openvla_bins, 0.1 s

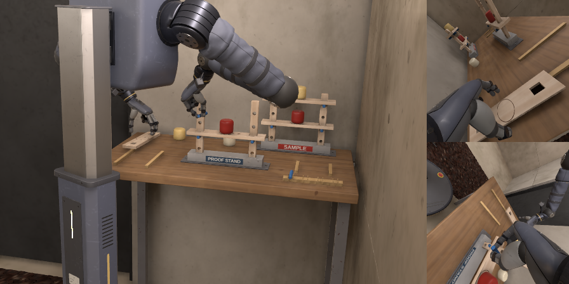R -49 -97 1824, 33 77 55, -92 14 36, 1, tips 16 35 124, 16 57 126, 7 45 63, -10 43 56, -22 42 51. L -299 -47 2187, -4 96 26, -97 -10 21, 80, tips 15 1 124, 24 -94 125, 7 -94 126, -10 -40 66, -21 -39 60. Base. Camera 585, 3 -97 -26

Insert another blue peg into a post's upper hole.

127 126 136 128 125 127 1 128 128 128 128 128 128 128 128 128 128 128 128 128 128 128 128 128 128 128 128 128 213 128 128 128 128 128 128 128 128 128 128 128 128 128 128 128 128 128 128
